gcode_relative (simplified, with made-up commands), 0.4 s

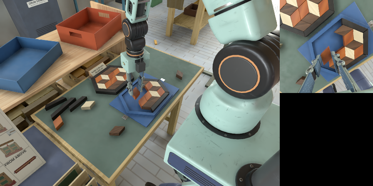R 390 -94 790, 0 1 -100, -39 -92 -1, 33. Base. Camera 28 350 1343, 43 -56 -71, -79 -61 0

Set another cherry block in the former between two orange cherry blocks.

G91 G1 X-3.0 Y-49.3 Z-7.8 A0.4 B-0.2 C-5.7 S29.2
